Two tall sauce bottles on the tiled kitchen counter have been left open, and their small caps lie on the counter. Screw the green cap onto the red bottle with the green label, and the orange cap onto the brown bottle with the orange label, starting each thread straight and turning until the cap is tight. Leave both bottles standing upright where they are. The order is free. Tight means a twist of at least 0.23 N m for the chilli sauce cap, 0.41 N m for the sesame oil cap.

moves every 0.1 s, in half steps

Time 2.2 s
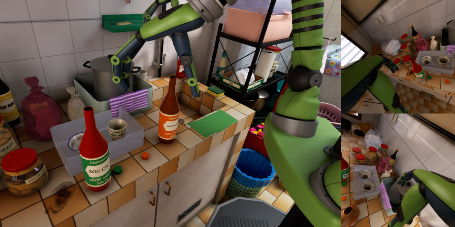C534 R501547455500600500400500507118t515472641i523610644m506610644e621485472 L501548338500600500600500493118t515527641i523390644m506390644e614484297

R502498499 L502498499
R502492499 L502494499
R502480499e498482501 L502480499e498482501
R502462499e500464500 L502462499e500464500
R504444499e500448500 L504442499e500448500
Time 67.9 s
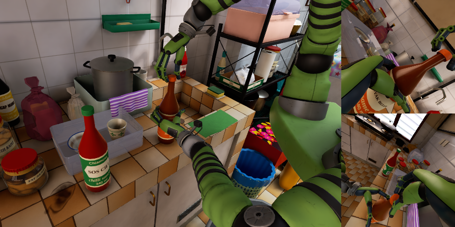C534 R510580428500600500417500444043t515512647i524569644m506570644e599476404 L513619430503500600600500497083t515508645i523411644m506411644e547584288

hold
hold
R502498499502504499500t500504500i500494500m500495500
R502496499502506499500
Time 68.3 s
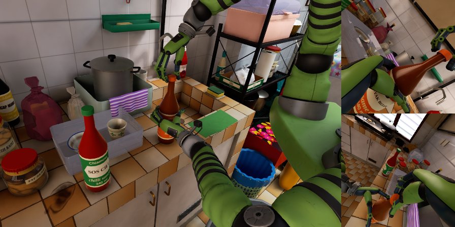C534 R510581428500600500417500444040t515513647i524568644m506569644e599476404 L513619430503500600600500497083t515508645i523411644m506411644e547584288

R502496499502508499500t500504500i500494500m500495500
R502498501500508500500t500499500i500498500m500495500
R502498501500510500500m500495500
R502498501500510500500i499499499m500495500
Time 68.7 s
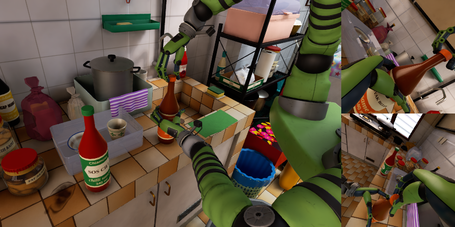C534 R510580428500600500415500448035t515513646i524564645m506562644e600476402 L513619430503500600600500497083t515508645i523411644m506411644e547584288

R502498501500510500500m500495500
R502498501500510500500t500508501i499493498m500498499
R504498501500522500500t501525501i498485495m500495497
R504498501501536502500t502540498i497477491m500490494
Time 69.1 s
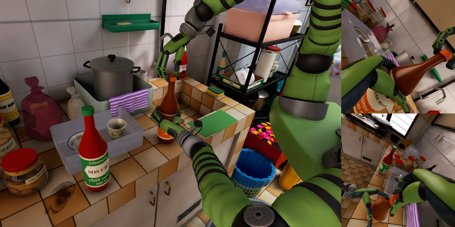C534 R510580428501600500411501454030t514516647i523562644m506560644e601477401 L513619430503500600600500497083t515508645i523411644m506411644e547584288

R504500499501546502500t503542497i497475490m500488494e523518446
R504500499500548500500t504540496i496473489m500486494
R504500499500550500500t506539496
R504500501502550499500m499485493
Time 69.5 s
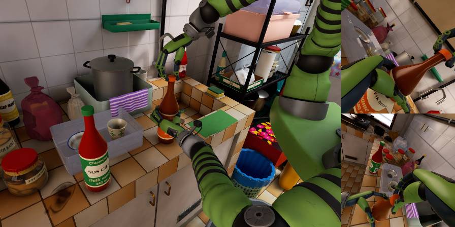C534 R511580428500600499402500480026t511521647i523562644m506560644e605479392 L513619430503500600600500497083t515508645i523411644m506411644e547584288

R504502501502550499500t508538496
R504502501502550499500e516546429
R504502499502546499500 Lt502478504
R504500499502542499500
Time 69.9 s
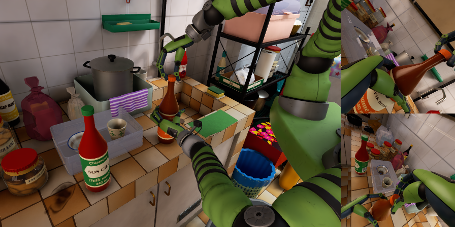C534 R511580428500600500400500509026t512520647i523562644m505560644e609485381 L513619430503500600600500497083t515508645i523411644m506411644e547584288

R502502499500538500500
R502502501500538500500
R502502501500538500500t509538496
R504502501501536498500
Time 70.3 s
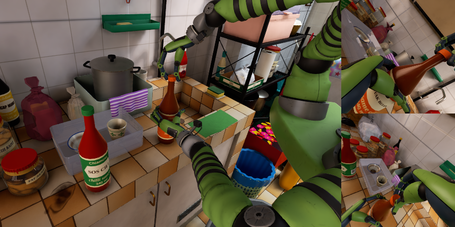C534 R511580427499600500405499530026t510520647i523562644m505560644e611493373 L513619430504500600600500496083t515508645i523411644m506411644e547584288

R504502501501530498500t512539496
R502502501501522498500
R503502503499518498500
R503502503500514500500t513539497
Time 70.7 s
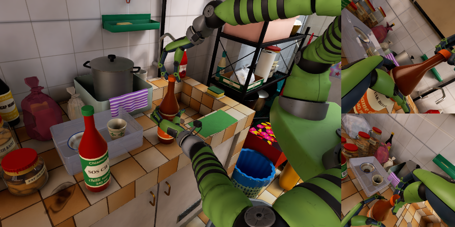C534 R511580427500600500410500543026t509520647i523561644m505560644e611500367 L513619430504500600600500496083t515508645i523411644m506411644e547584288

R502498501500498500500 L502498501500500500500
Rt514539497
hold
hold
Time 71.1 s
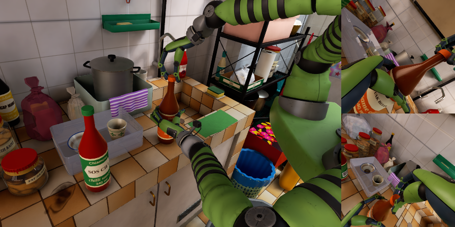C534 R511580427499600500409499541025t511521647i523562644m505560644e612499367 L513619429505500600600500495083t515508645i523411644m506411644e547584287

Rt514538496i496473488
hold
R503500503500508500500
R503500503500512500500
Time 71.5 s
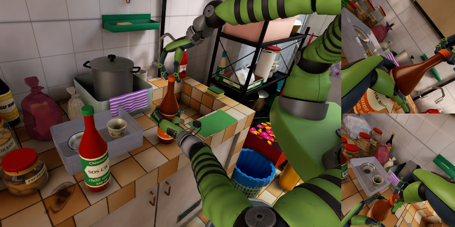C534 R511580427499600500409499542025t512520647i524562644m505560644e612499367 L513619429505500600600500495083t515508645i523411644m506411644e547584287

R502500501500516500500
R502500501499514498500
Rt514539496
R502500501501506498500
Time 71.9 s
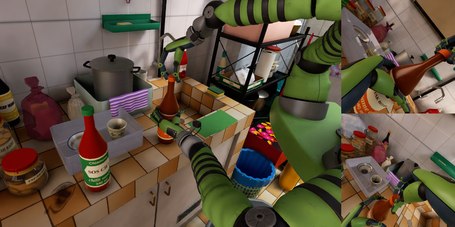C534 R511580427499600500412499547025t512520647i524562644m506560644e612502365 L513619429505500600600500495083t515508645i523411644m506411644e547584287

hold
hold
R503500503500504500500t515539496
hold
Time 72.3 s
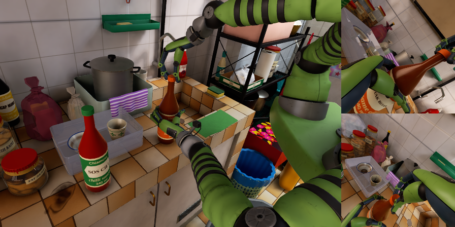C534 R511580427499600500412499548025t512521647i524562644m506560644e612503365 L513619429505500600600500495083t515508645i523411644m506411644e547584287

hold
R502500501500496500500t511527499i496480493m500490496 Lt501485503i499515499m500508499
R501500502500488500500t503508500i499494498m500497499 Lt500496501i500504500m500502500
R501500504499484498500t500499500i500501500m500501500 Lt500501502i500499500m500499500
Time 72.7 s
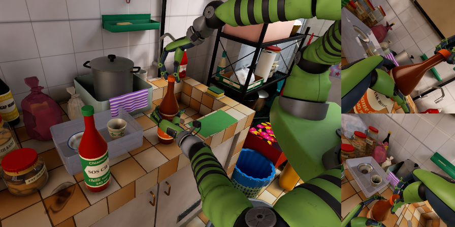C534 R511580427499600500411499545026t513520647i525562645m506560644e612501366 L513619429505500600600500495084t515509644i523410644m506410644e547584287

R501500504501484498500t500499500m500501500 L501498504t501495502i500499500m500499500
R503498503502488499500t501499501i499502500m500502500 L499500504t500502499i500498500m500498500
R502494501500490500500t501499500i500502499m500503499 L498500499t500505498i500498500m500498500
R507478502t501494499i499507499m500509499 L496500478t500505499i500492500m500492500
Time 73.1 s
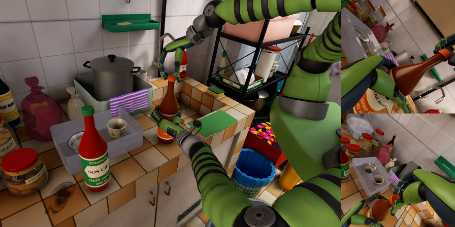C534 R511580427499600501407499537032t512517648i524565645m506563644e612497369 L513619430504500600600500496089t515512644i523408644m506408644e547584288

R511456503t502486498i499512499m500513500 L496498453t500516496i500487499m500487499
R524434504t502481497i499515500m500515501 L495500429t500520494i500484499m500484499
R538424504t502482497i499515500m500516500 L497498412t500512497
R555430504i500512500m500513500 L498500407t500503499
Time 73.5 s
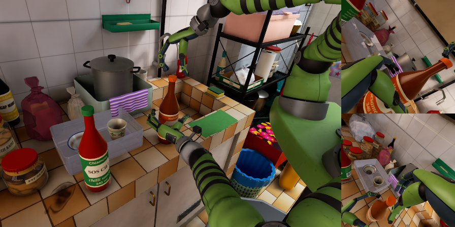C534 R514571427499600500407499536069t515498645i523582644m506581644e616494370 L512619420504500600600500496118t515530640i524391644m506391644e551583279

R566444507t500496499 L499498409t500498501
R564460508 L500500423
R554474508 L500498440
R535486507 L501498465
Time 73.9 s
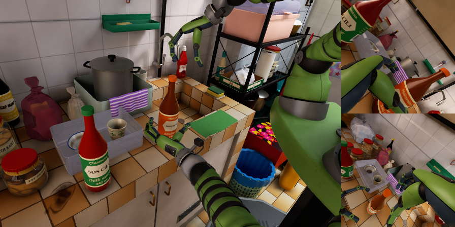C534 R524563428499600500407499536080t515494644i523589644m506588644e626491369 L512619406504500600600500496118t515528641i523390643m506390643e557582267

R518494506
hold
hold
R502498501
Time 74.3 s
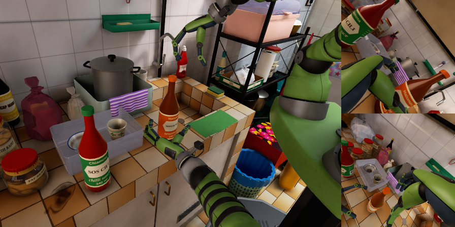C534 R526563429500600500407500536080t515494644i523589644m506588644e628491369 L511619403504500600600500496118t515528641i523390643m506390643e559581266

hold
hold
hold
hold
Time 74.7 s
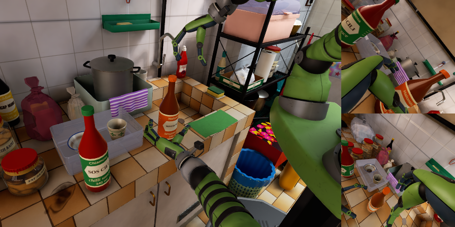C534 R526563429500600500407500536080t515494644i523589644m506588644e628491369 L511619403504500600600500496118t515528641i523390643m506390643e559581266

hold
hold
hold
hold
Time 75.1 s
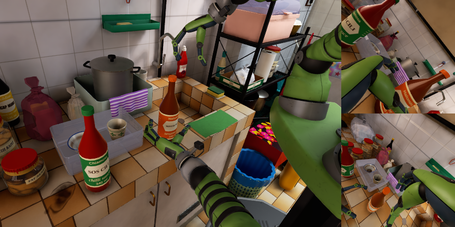C534 R526563429500600500407500536080t515494644i523589644m506588644e628491369 L511619403504500600600500496118t515528641i523390643m506390643e559581266

done
